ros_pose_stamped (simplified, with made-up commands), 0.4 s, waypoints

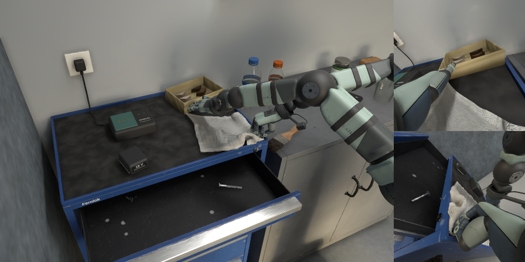R 520 253 133, 9 13 -99, 55 82 16, 0, tips 18 37 68, 16 34 101, 5 36 62, -8 34 56. L 711 320 144, 25 -39 -88, -89 -45 -6, 22, tips 46 -87 63, 22 -117 85, 3 -126 89, -15 -122 81. Camera -87 864 806, 68 -41 -61, -51 -86 0
right_pose: {position: {x: 0.5201, y: 0.2527, z: 0.1332}, orientation: {x: 0.293, y: 0.953, z: 0.077, w: 0.024}}
right_gripper: {position: 0.0000}
right_thumb: {thumb_x: 0.0176, thumb_y: 0.0369, thumb_z: 0.0677}
right_index: {index_x: 0.0158, index_y: 0.0337, index_z: 0.1006}
right_middle: {middle_x: 0.0052, middle_y: 0.0364, middle_z: 0.0623}
right_ring: {ring_x: -0.0082, ring_y: 0.0341, ring_z: 0.0559}
left_pose: {position: {x: 0.7110, y: 0.3204, z: 0.1439}, orientation: {x: 0.824, y: -0.514, z: 0.218, w: 0.101}}
left_gripper: {position: 0.0222}
left_thumb: {thumb_x: 0.0465, thumb_y: -0.0870, thumb_z: 0.0625}
left_index: {index_x: 0.0219, index_y: -0.1175, index_z: 0.0852}
left_middle: {middle_x: 0.0035, middle_y: -0.1262, middle_z: 0.0892}
left_ring: {ring_x: -0.0149, ring_y: -0.1216, ring_z: 0.0813}

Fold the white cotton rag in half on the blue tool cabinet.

right_pose: {position: {x: 0.5224, y: 0.2546, z: 0.1659}, orientation: {x: 0.292, y: 0.952, z: 0.083, w: 0.029}}
right_thumb: {thumb_x: 0.0178, thumb_y: 0.0375, thumb_z: 0.0672}
right_index: {index_x: 0.0138, index_y: 0.0381, index_z: 0.1034}
right_middle: {middle_x: 0.0048, middle_y: 0.0368, middle_z: 0.0626}
right_ring: {ring_x: -0.0080, ring_y: 0.0338, ring_z: 0.0560}
left_pose: {position: {x: 0.7058, y: 0.3225, z: 0.1487}, orientation: {x: 0.811, y: -0.516, z: 0.231, w: 0.153}}
left_gripper: {position: 0.0235}
left_thumb: {thumb_x: 0.0467, thumb_y: -0.0871, thumb_z: 0.0628}
left_index: {index_x: 0.0221, index_y: -0.1202, index_z: 0.0815}
left_middle: {middle_x: 0.0035, middle_y: -0.1303, middle_z: 0.0839}
left_ring: {ring_x: -0.0149, ring_y: -0.1225, ring_z: 0.0804}
